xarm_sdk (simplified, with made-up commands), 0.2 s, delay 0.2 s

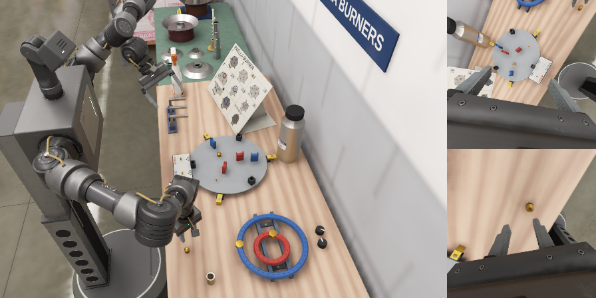R 427 -312 973, 0 0 -100, -84 -54 0, 44. L 419 89 1328, 45 -22 -87, -88 -25 -40, 110. Base. Camera 459 -1024 2138, 11 70 -71, 99 -16 -1
right.set_servo_cartesian([426.7, -311.8, 973.5, 179.9, 0.1, -57.1])
right.set_gripper_position(336)
left.set_servo_cartesian([418.6, 88.5, 1327.8, -155.4, -17.8, -82.0])
left.set_gripper_position(850)
base.move(0.0, 0.0, 0.0)

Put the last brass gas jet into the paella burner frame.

right.set_servo_cartesian([423.3, -319.0, 967.2, 179.8, 0.2, -38.4])
left.set_servo_cartesian([418.7, 88.4, 1327.7, -155.4, -17.8, -82.0])
base.move(-0.1, 0.0, 0.0)
